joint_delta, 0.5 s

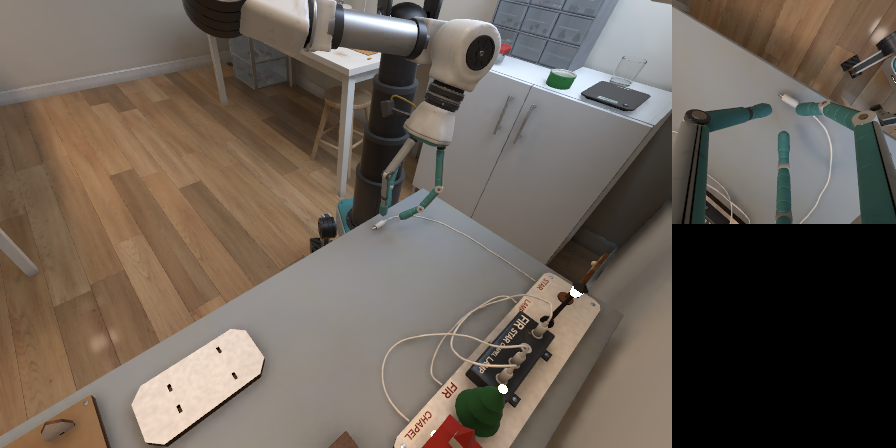R joints 55 34 -102 123 39 -100 -22, 405 -128 52, 18 -31 -93, -43 83 -35, 34, tips 0 -24 200, 20 12 200, -20 11 199. Torso joints 480. Base. Camera 853 -349 473, -70 17 -70, 19 98 5

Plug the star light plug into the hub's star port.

R494502480500488510486501i500500500m500501500 B500500500
